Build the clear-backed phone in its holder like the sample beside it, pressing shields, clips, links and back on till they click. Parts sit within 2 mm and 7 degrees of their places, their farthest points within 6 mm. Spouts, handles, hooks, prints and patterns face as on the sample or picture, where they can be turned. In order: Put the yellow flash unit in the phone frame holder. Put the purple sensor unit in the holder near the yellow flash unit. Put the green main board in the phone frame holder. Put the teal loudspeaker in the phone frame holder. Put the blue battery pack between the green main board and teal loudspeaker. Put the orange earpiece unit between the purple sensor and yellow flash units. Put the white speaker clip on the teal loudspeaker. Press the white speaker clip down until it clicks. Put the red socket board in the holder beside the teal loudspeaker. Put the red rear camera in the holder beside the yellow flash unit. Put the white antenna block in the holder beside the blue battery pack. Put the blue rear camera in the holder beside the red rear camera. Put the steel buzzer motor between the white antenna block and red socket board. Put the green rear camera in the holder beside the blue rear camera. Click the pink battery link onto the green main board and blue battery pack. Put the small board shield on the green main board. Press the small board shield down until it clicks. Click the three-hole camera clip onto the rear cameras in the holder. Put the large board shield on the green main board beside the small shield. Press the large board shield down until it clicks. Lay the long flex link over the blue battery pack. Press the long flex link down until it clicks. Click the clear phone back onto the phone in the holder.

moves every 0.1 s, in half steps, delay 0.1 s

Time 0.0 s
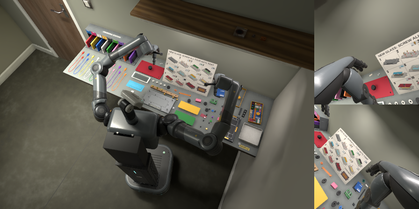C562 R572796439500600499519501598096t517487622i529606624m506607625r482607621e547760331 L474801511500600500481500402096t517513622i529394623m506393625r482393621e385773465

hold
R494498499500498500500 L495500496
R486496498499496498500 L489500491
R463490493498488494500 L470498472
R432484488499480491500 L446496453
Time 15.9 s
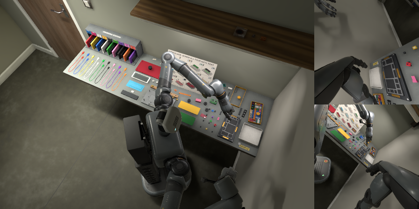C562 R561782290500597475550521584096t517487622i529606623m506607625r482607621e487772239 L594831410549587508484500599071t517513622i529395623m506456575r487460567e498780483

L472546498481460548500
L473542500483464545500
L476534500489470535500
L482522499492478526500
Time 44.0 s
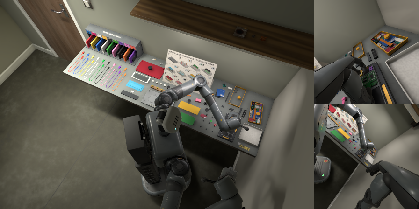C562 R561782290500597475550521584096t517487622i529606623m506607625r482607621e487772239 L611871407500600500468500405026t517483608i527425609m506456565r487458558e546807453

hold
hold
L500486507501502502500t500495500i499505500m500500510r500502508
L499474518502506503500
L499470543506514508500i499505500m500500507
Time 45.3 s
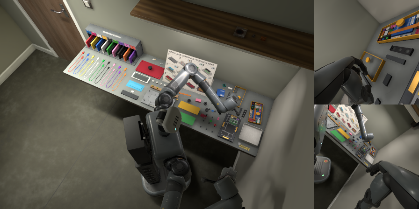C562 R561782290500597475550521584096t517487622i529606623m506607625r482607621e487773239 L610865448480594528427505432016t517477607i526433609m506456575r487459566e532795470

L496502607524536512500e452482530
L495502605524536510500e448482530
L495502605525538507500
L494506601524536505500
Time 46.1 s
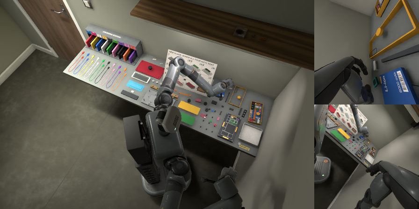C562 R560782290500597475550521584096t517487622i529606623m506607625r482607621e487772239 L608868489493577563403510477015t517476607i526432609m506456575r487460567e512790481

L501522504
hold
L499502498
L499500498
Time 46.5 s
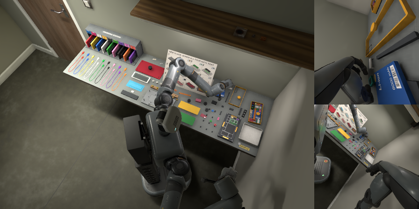C562 R561782290500597475550521584096t517487622i529606623m506607625r482607621e487772239 L608872491494577564403511479015t517476607i526432609m506456575r487460567e512792481

hold
hold
L500504500
L503508500
L503510500
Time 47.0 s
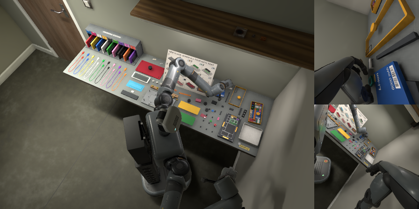C562 R561782290500597475550521584096t517487622i529606623m506607625r482607621e487772239 L608872490494577564403511479015t517476607i526432609m506456575r487460567e512792481

L500510500
L500506500
L500504500
hold
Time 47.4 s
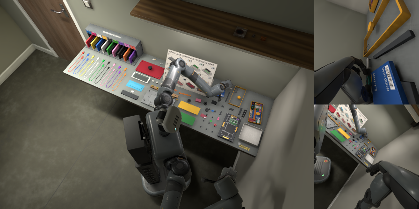C562 R561782290500597475550521584096t517487622i529606623m506607625r482607621e487772239 L608874490494577564403511478015t517476607i526432609m506456575r487460567e513793481

hold
hold
Lt500496500i500505500
hold
Lt500496500i500505500
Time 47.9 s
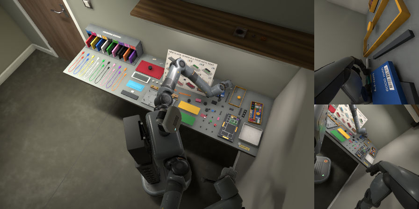C562 R561782290500597475550521584096t517487622i529606623m506607625r482607621e487772239 L608875490494577564403511479012t517474607i526434609m506456575r487460567e513794481

Li500505500
Lt500498500i500505500
Lt500500501i500500501
Lt500500499i500501499m500500499r500500499
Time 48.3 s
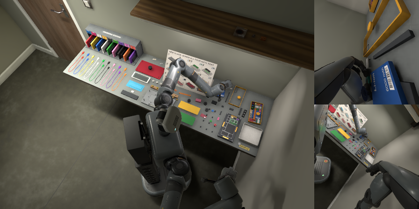C562 R560782290500597475550521584096t517487622i529606623m506607625r482607621e487772239 L608874490494577564403511479008t517472608i525439609m506456575r487460567e513794481

Lt500499498i500502498m500500497r500500497
hold
Lt501497499i500503499m500500497r500500497
Lm500500497r500500497
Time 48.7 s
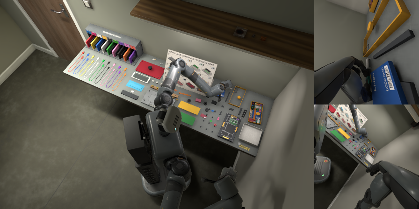C562 R561782290500597475550521584096t517487622i529606623m506607625r482607621e487772239 L608875490494577564403511478008t517472607i525439608m506456572r487460564e513794481

Lm500500497r500500497
Lm500500497
L500492500t500499500r500499499e500488500
L500478500
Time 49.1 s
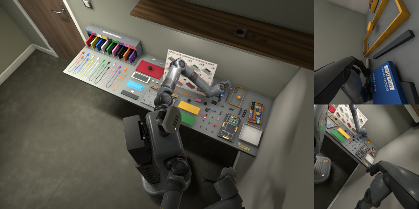C562 R560782290500597475550521584096t517487622i529606623m506607625r482607621e487772239 L608874490494577564403511479008t518471607i525438609m506456568r487460561e513794481

L501456494498504501500i500503499
L500434483497510502500
L499432461493522507500
L500448436489538513500
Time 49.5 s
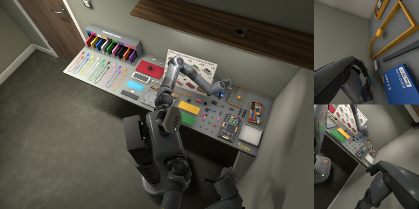C562 R561782290500597475550521584096t517487622i529606623m506607625r482607621e487772239 L609864488497578563402509484008t517472608i525439609m506456568r487459561e510788481

L501466416487550519500
L499476407488556521500
L499478400489558523500t500497498m500500501e495470496
L499480400491560521500i500503499r500500499e507472493
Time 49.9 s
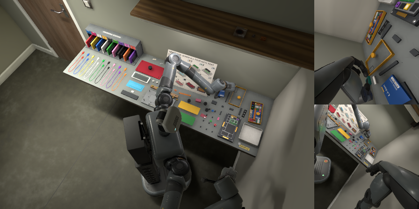C562 R561782290500597475550521584096t517487622i529606623m506607625r482607621e487772239 L609857469508583555402495521008t517472608i525439609m506456568r487459561e505782482

L500480401494558519500t501496498i500504498m500500499e510474493
L497484404497556517500r500500498
L495490405499556513500m500500498
L494492406500554510500m500499498r500499498
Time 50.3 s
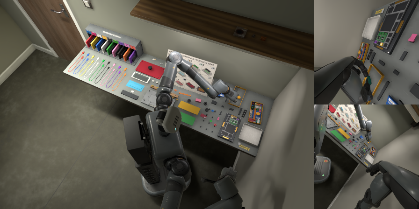C562 R561782290500597475550521584096t517487622i529606623m506607625r482607621e487772239 L609853448518587547422484560008t517471608i525439609m506456567r487459560e507777481

L494496406500554507500
L493498409501554502500
L491502410499552498500e526492488
L490504411496550495500e525494490
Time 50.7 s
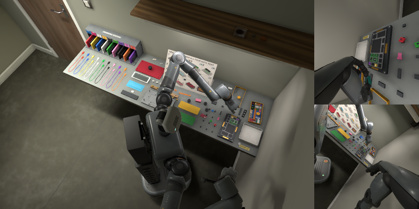C562 R561782290500597475550521584096t517487622i529606623m506607625r482607621e487772239 L608853427532587537452481586008t517471608i525439609m506455566r487458558e512775478

L488508415494548492500e523502491
L486512416490546490500e523504491
L487516418486546488500
L487518421485546486500
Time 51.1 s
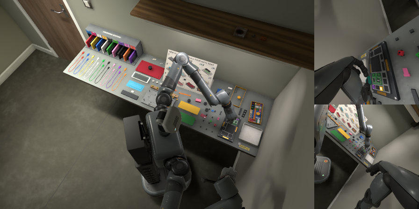C562 R560782290500597475550521584096t517487622i529606623m506607625r482607621e487772239 L606855408548586518485488598008t517471608i525439609m506455566r487458558e518774476

L485522422482544486500
L486526423479544488500e530530490
L488534429479542491500t500497499i500504499e526570498
L489544437479536491500t500498499i500503499m500501501r500501501
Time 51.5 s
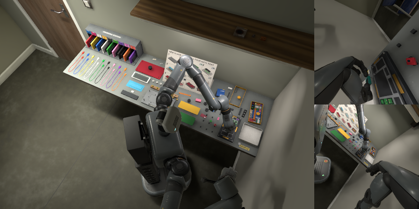C562 R560782290501597475550521584096t517487622i529606623m506607625r482607621e487772239 L604859390557581488517502599008t517471608i525439609m506455566r487458558e524778474

L490544453483526493500t500497499m500501502r500501502
L494534472489516495500i500504498
L498516487496508498500i500503499
L496506495m500500501r500500501
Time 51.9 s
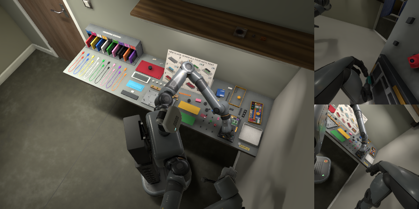C562 R561782290500597475550521584096t517487622i529606623m506607625r482607621e487772239 L602867380557577470534511594008t517471608i525439609m506456567r487459560e527795474

hold
hold
L501500502
L501502502
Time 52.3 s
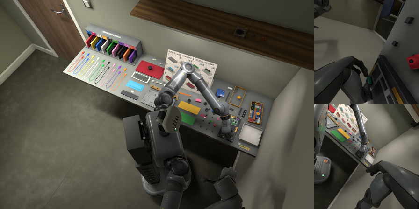C562 R560782290500597475550521584096t517487622i529606623m506607625r482607621e487772239 L602868380557577470534511593008t517471608i525439610m506456568r487459561e527797474

L500504500500498503500
L500506500499496506500
L500506500
L500506500
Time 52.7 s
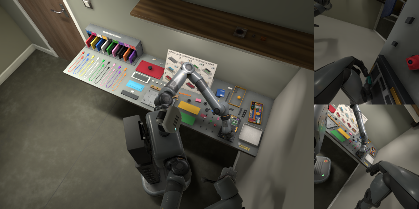C562 R561782290500597475550521584096t517487622i529606623m506607625r482607621e487772239 L602869380555578471532512594008t517471608i525439610m506456568r487459561e527797473

hold
L500504500
L501502502
hold
